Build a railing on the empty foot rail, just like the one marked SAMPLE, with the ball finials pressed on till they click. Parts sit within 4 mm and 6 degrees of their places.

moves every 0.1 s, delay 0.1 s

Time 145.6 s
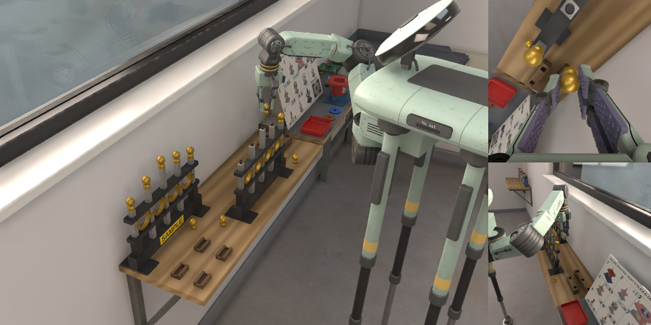C533 R518704654497599514402500482022e597670684

R509493463499514499500e487494495
R508498472500508500500e487501500
R506500480500503500500e489504502
R503501489e495502501
hold
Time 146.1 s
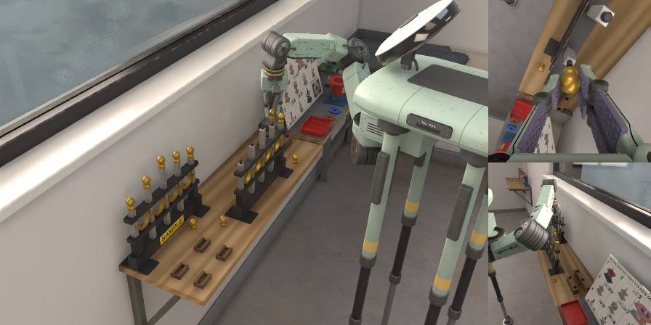C533 R522702640500599514400500495022e592670683

hold
hold
R499505500
R499510500
R500513501500500501500
R500513501
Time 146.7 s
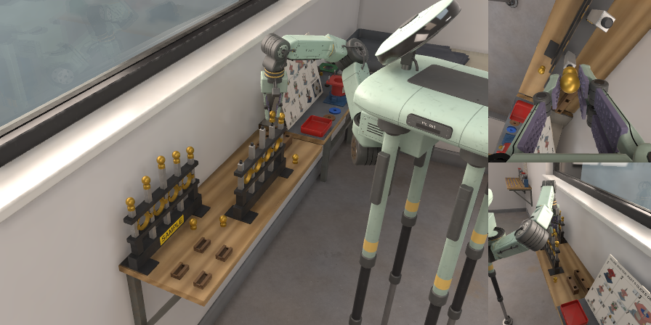C533 R522705640500599514400500495022e592671684

R500512500
R500511500
R500508500
hold
R499504501
